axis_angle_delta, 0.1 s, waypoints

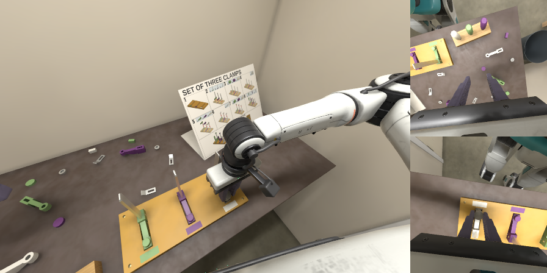R 310 -127 889, 0 0 -100, -26 96 0, 26. L 340 370 1069, 0 0 -100, -15 99 0, 50. Base. Camera 149 -18 1339, 68 -15 -72, -22 -97 0

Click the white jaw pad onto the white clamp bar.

right position: 0.0 0.0 -1.0; gripper: 0.0
left position: 0.0 -0.1 -0.1; rotation: -0.38 0.89 0.25 0.2
base: 0.0 0.0 0.0
